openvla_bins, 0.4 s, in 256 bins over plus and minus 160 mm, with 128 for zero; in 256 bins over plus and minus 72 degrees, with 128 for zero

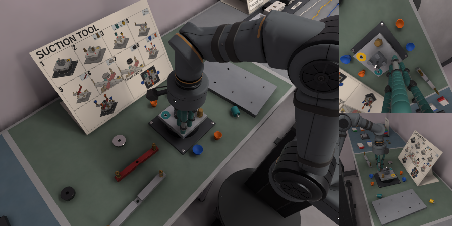R 44 37 695, 0 58 82, 77 52 -37, 22. Camera 675, 0 -58 -82

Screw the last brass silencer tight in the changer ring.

128 128 128 128 78 58 43
